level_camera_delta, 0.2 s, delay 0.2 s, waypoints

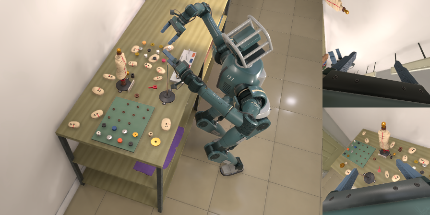R 29 1187 1496, -68 68 -26, -36 0 93, 110. L 30 1050 1165, -64 -20 74, -20 -89 -41, 110. Base. Camera 1585, 0 78 62, 100 0 0

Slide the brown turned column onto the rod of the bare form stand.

R500499500 L540530490422509558500 B500500500
